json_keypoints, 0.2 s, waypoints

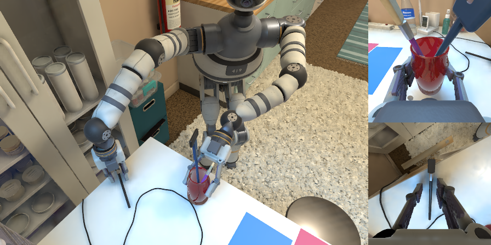R 481 -517 24, 0 0 -100, -30 95 0, 32. L 587 -266 73, 71 -60 -37, -64 -76 0, 65. Camera 929 -340 734, -67 8 -74, 15 99 -3
{"right": {"points": [481.2, -517.6, 144.3, 489.3, -542.4, 24.3, 473.6, -492.3, 24.4]}, "left": {"points": [501.7, -194.2, 117.9, 559.3, -298.6, 73.1, 614.3, -233.4, 73.1]}}

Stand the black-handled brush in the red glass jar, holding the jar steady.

{"right": {"points": [480.9, -517.5, 136.4, 489.3, -542.4, 16.4, 473.6, -492.4, 16.4]}, "left": {"points": [501.7, -194.4, 117.9, 562.3, -295.2, 73.1, 611.2, -237.1, 73.0]}}
